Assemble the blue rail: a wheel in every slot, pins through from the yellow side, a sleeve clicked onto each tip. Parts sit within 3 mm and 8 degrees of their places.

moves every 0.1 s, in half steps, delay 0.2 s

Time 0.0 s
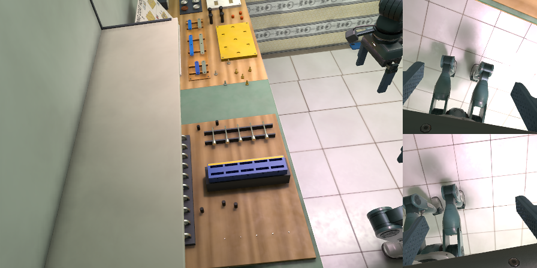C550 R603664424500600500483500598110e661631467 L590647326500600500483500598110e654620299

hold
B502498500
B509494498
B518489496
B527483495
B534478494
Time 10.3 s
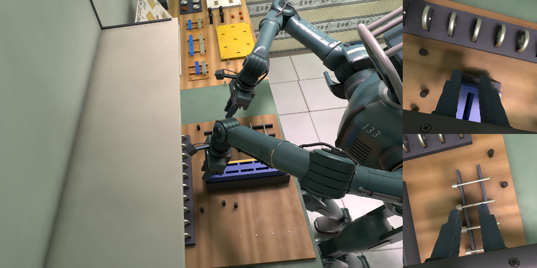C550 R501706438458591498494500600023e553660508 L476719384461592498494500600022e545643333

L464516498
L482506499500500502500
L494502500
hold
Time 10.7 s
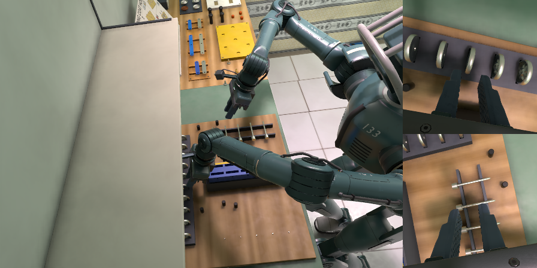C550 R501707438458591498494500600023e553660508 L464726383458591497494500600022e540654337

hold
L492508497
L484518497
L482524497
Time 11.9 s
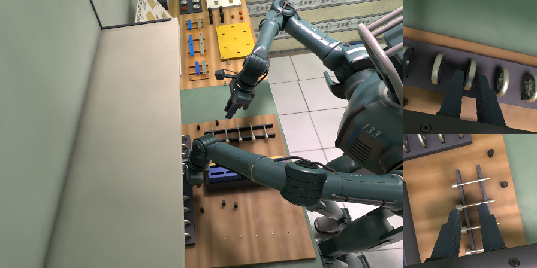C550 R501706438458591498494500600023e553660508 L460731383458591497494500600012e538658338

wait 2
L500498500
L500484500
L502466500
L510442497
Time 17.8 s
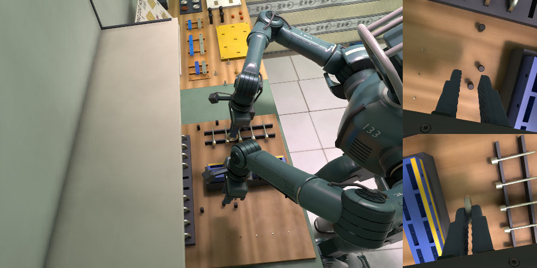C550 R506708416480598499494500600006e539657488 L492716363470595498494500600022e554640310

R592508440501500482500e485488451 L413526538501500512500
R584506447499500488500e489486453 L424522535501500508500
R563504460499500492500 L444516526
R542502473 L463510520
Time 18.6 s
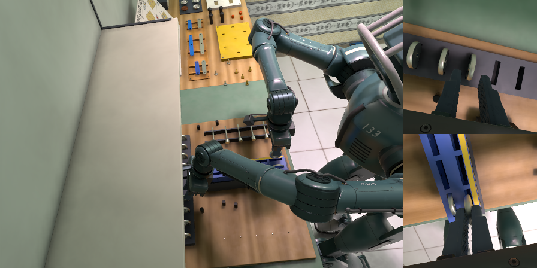C550 R536710398500600500494500600006e534654473 L463725372458591497494500600022e541654327

hold
hold
R500512500 L498506500
R502524500 L494514500
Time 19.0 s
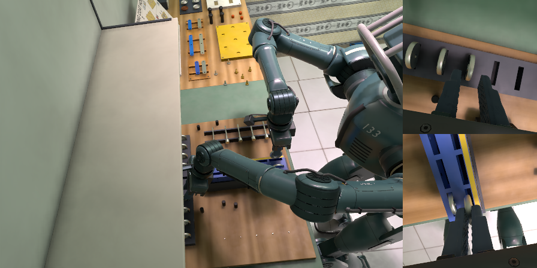C550 R536710398500600500494500600006e534654473 L463725372458591498494500600022e541653327

R502534502 L490522499
R500534502 L488524501500502500500
R500532500 L490522501
R500526498 L494518500
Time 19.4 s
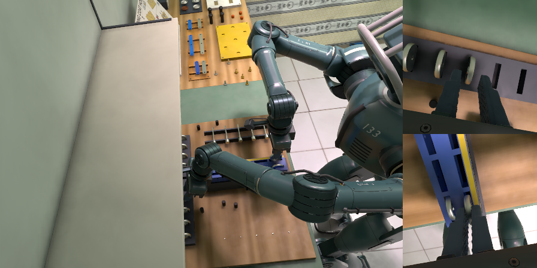C550 R536715398500600500494500600006e533656473 L462728372458591498494500600022e540655328

R500516500
hold
hold
R500500500500500500511 L500500500500500500478
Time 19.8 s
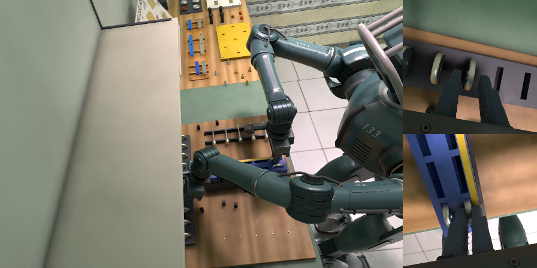C550 R536720398500600500494500600006e532659473 L461731372458591498495500600022e539658328

hold
hold
hold
hold
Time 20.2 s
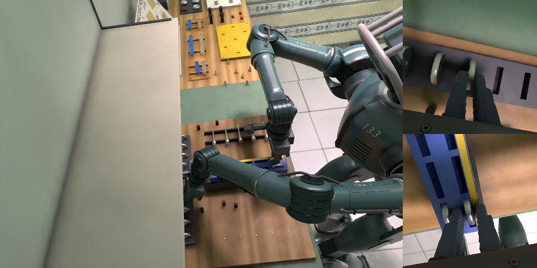C550 R536720398500600500494500600017e532659473 L461731372458591498495500600007e539658328

hold
R500496500 L500498500
R500482500 L500482500
R494466504500500502505 L502462500
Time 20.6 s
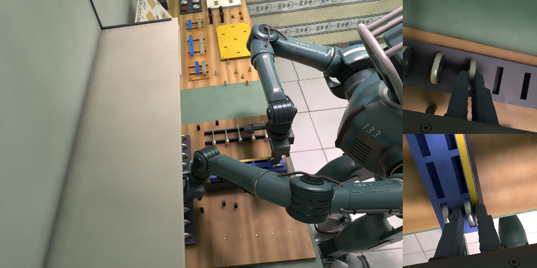C550 R536720398500600500494500600017e532659473 L461731372458591498495500600006e539658328

R468464522 L512436495e517460491
R437476540502500506500e515490539 L529420486
R416488557501500510500 L558428474
R406496560499500514500 L585450464500500496500
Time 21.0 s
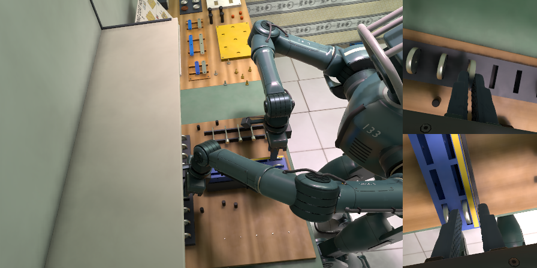C550 R532714401499600500494500600022e533657475 L462721372457590498495500600006e541654328

R404502562499500518500 L599468458501498492500
R402504560501500522500 L605476463499498486500
R397508547500500526500 L610482479499500478500e543468457
R392512531498500526500 L610488503502500472500e532476476
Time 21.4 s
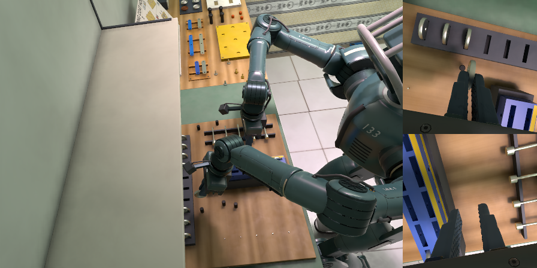C550 R510713415486599499494500600022e538659487 L483710364461592498494500600006e553640312

R389520509498500526500 L604496531502500468500e512484501
R391524487498500524500 L595502554500500466500e495492522
R396528465499500522500 L587506572500500468500e483494539
R401530455499500520500 L581510578502500470500e481498547
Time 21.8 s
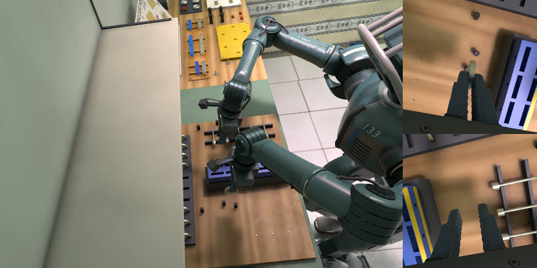C550 R490716418471596498494500600022e537662488 L502708367478598499494500600006e557636309

R405530452499500516500 L577508577502500476500
R415526454499500512500 L568506569501500484500
R436520464 L553506554501500490500
R460512475 L534504534
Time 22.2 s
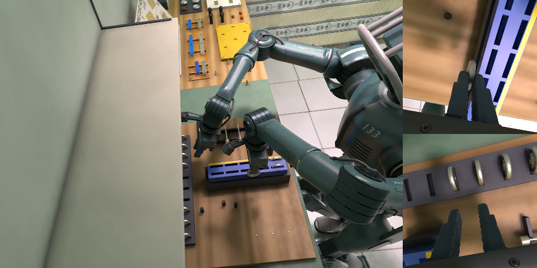C550 R469722410460592498494500600022e531667477 L518710383497600500494500600006e554635318

R481506485 L517502517
hold
R500500498
hold
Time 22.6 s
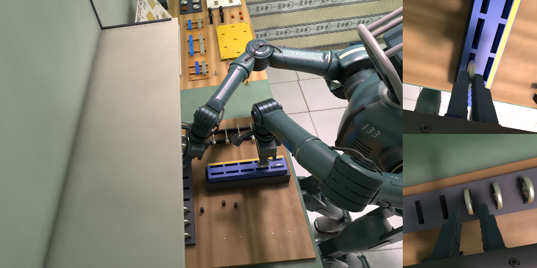C550 R462724406458591498494500600022e529670468 L524711389500600500494500600006e553634323

R498500500 L498502500
R496506500 L498512498
R494514498 L498522498
R492522497 L498530500502500500500
R490526499 L498534500e492508505
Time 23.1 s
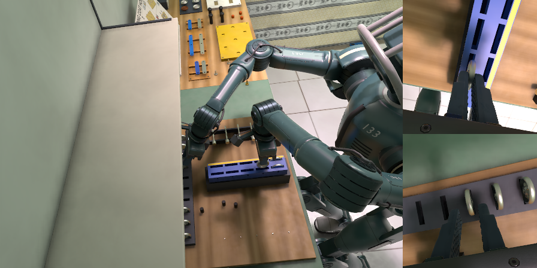C550 R462725406458591497494500600022e529670467 L524711389500600500494500600006e553635323

R490522499 L500532500
R494516500 L500526500
L500514500
hold
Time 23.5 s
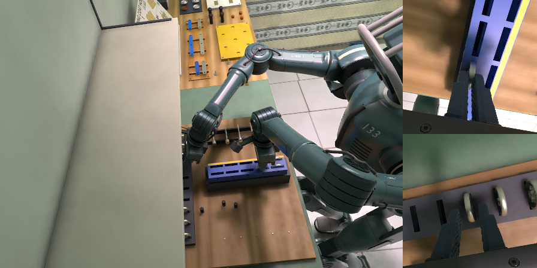C550 R460729406458591498495500600022e528673466 L524718389500600501494499600006e551637324

R498500500
R498500500500500500478 L500502500500500500511
hold
hold
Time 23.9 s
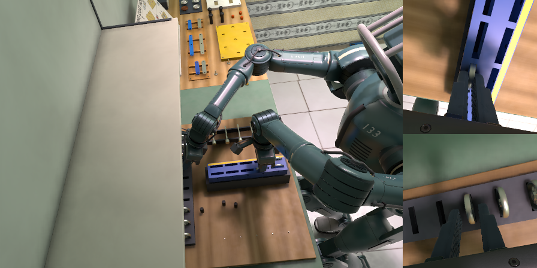C550 R459730406458591497494500600022e528673466 L524720389499600501494499600006e550637324

hold
hold
hold
R500498500 L500496500
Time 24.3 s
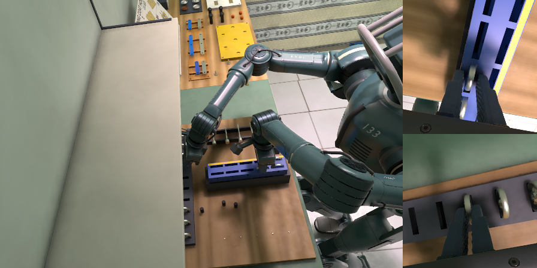C550 R459730406458591497494500600007e528673466 L524720389499600501494499600017e550637324

R500484500 L500486500
R502466500 L496472498500500500505
R512440503 L481466485500500502500
R524424508 L460470469500500504500
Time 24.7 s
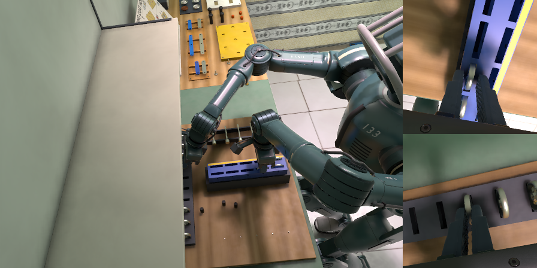C550 R459729406458591497494500600006e528673466 L524719389499600501494499600017e551637324

R551430515 L441484452499500510500
R577448523 L428496443499500514500e508504470
R594462528500500494500e526462560 L422502439499500518500
R601472525501500486500 L420502441499500522500
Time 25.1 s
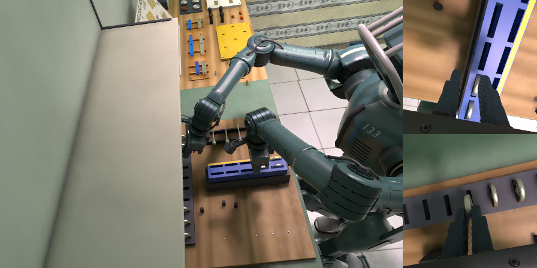C550 R465716407458591497494500600006e530665470 L517713383496600501494499600022e552637319

R603484515501500478500 L417508446498500524500
R604490503502500472500 L413514454498500526500
R605494487502500468500 L410518462498500526500
R602500473502502466500 L410522472498500526500e485518507
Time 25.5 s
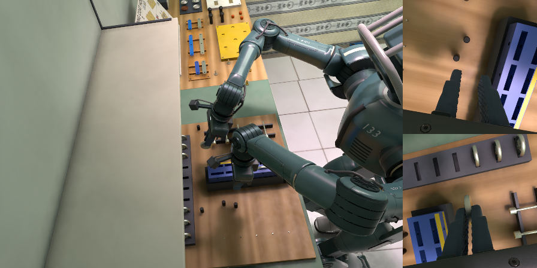C550 R485709412465593498494500600006e535659481 L500714371482598500494499600022e553639314

R599506460502502466500 L409528480499500522500e479522519
R595508452502500468500 L409530488499500520500e469540516
R587508454502500476500 L416528492499500514500e467552510
R577508459501500484500 L428526493499500510500
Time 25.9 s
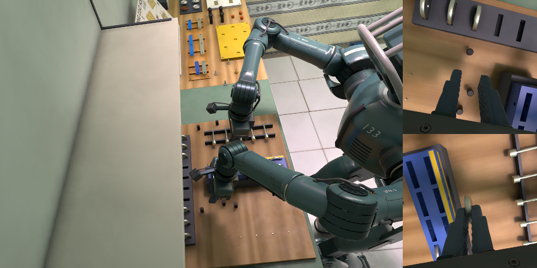C550 R506709407486599499495500600006e535658479 L481719364465594498495500600022e550643314

R558506470501500490500 L448520497
R538504478e499492484 L466512500
R521502489 L482506501
R506500496
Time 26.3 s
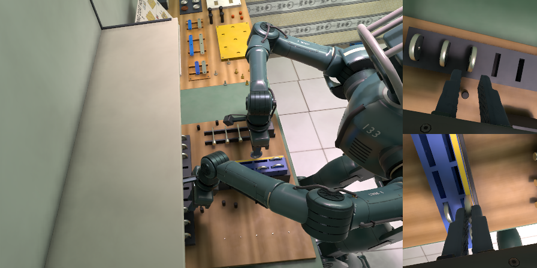C550 R522710399499600501495499600006e533658472 L466724362458591498495500600022e544652317

hold
hold
R498512500 L498506500
R498524500 L494514500
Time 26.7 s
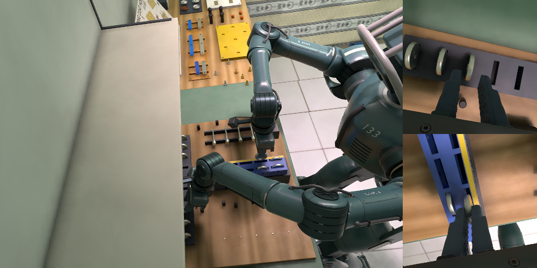C550 R525711397500600500495500600006e533656471 L464725362458591498495500600022e543654318

R498532500 L490522499
R500532500 L490526499
R500530500 L490522499
R500524500498500500500 L494516502
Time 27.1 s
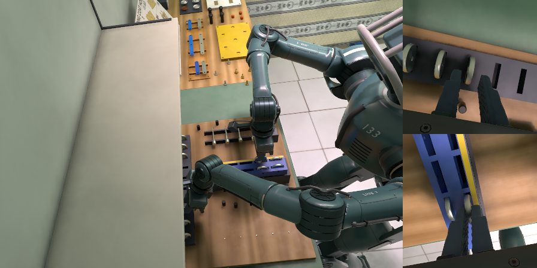C550 R524715397500600501495499600006e532659471 L462728362458591498494500600022e542656319

R500514500 L496508502
hold
L500500500
R500500500500500500511 L500500500500500502478
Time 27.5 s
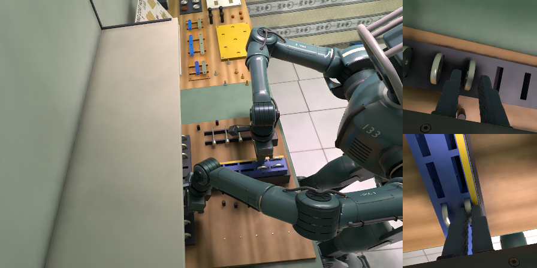C550 R524720397500600500495500600006e531661472 L461731362458591498494500600022e541658320

hold
hold
hold
hold
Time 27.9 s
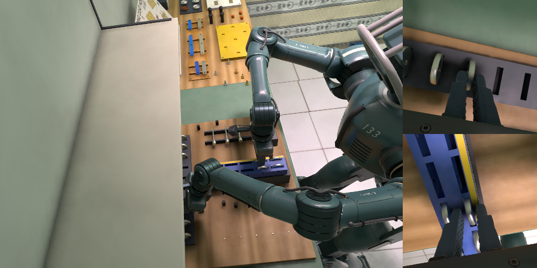C550 R524720397500600500495500600017e531661472 L461731362457590498495500600007e541658320

hold
R500498500 L500496500
R500482500 L500482500
R494468504500500500505 L504462500
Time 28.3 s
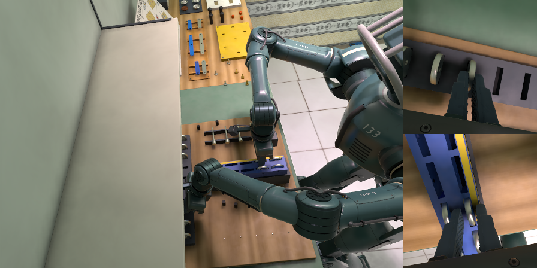C550 R524720397500600500495500600017e532661472 L461731362457590498495500600006e541658320

R469466520500500504500 L514438499
R441474540499500508500 L530422498
R420486555501500512500 L558426498500500498500
R410498560501500518500e513500543 L584442500500500496500e545440463
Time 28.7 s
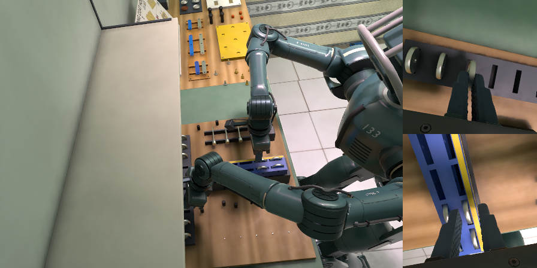C550 R520714400498600499495500600022e532659473 L463721362457590498494500600006e542655319

R406506558498500524500 L600462503501498490500e542448467
R402508556498500528500 L605474513501498480500e534462476
R399514543498498530500 L602486535502500470500e516480499
R396520531500498528500 L595494552502500464500e499490522
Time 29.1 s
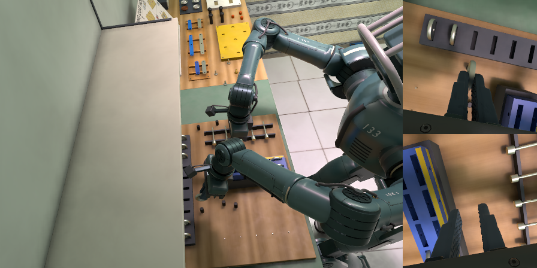C550 R502713412484599499495501600022e535660482 L481710363461592498494500600006e551643311

R393528517500500526500 L586502570501500460500e483498539
R396532503498500524500 L577508577503500462500e475504550
R402534493499500520500 L569512577502500468500e477506551
R410532490499500514500 L563510570502500476500e483504545
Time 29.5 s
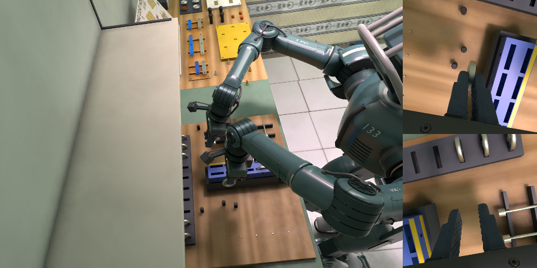C550 R480718418466594498494500600022e535663484 L499709374485599499494500600006e552640314

R433524489499500508500 L547506553
R456516493 L532504534500500494500
R480506495 L517502517
R494502496
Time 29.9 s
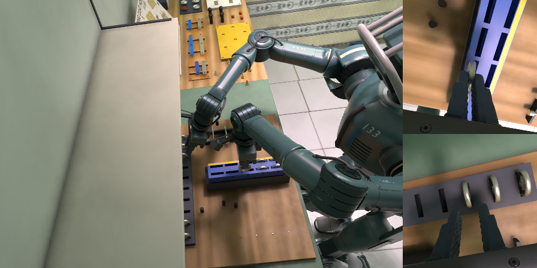C550 R463724417458591498494500600022e531668478 L511711387499600500494500600006e548640323

hold
R500500498
R500502500
R496506500 L498510498
R494514500 L498522498
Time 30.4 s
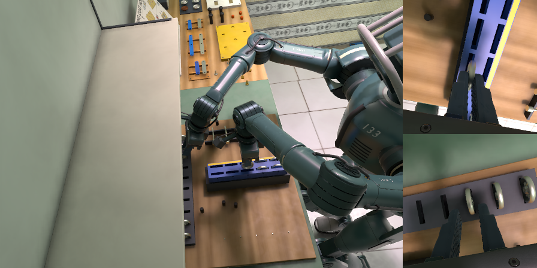C550 R461724416458591498494500600022e531669476 L512711388499600500494500600006e548640325

R490522497 L498532498
R490526497500500502500 L500534500
R492522499 L500532500
R494516502 L500526500
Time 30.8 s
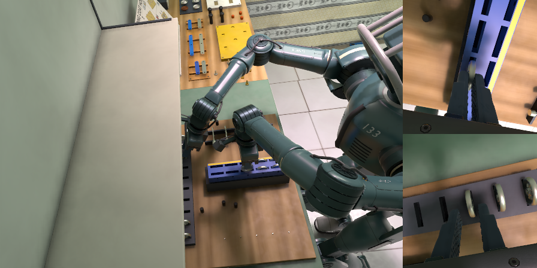C550 R460728416458591498494500600022e530672474 L512716388499600500494500600006e547643324

L500514500
R498502500
hold
R500500500500500500478 L500500500500500500511
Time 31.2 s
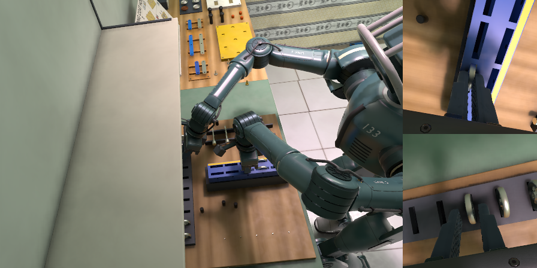C550 R459730416457590498494500600022e530673474 L512720388499600500494500600006e546644325

hold
hold
R500500500
hold
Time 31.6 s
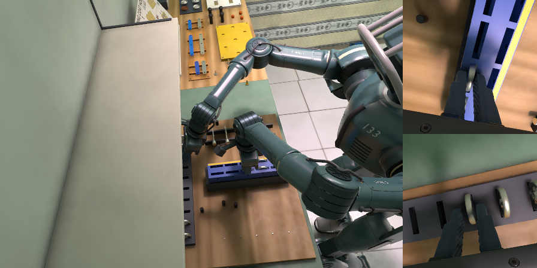C550 R459730416457590498494500600013e530673474 L512720388499600500494500600015e546644325

hold
R500498500 L500498500
R500484500 L500486500
R502464500 L496470496500500500505
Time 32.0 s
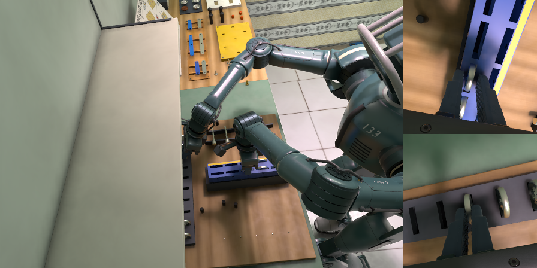C550 R459730416457590498494500600006e530673474 L512720388499600500494500600017e546644325

R512438499 L479466481500500502500e513486489
R526424500 L458472461500500506500
R552426499 L442484442499500512500
R578442495500500498500 L430494433499500518500
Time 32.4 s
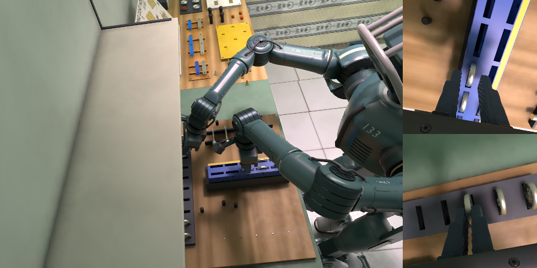C550 R460724416457590497494500600006e530669475 L510715387499600500494500600022e547642324

R597460492501500490500 L426504431498500524500
R603472487501500480500 L422510431498500528500e510504465
R604484475502500470500 L420516435498500530500e508506468
R601492463503500462500 L420520439498500530500e504512474
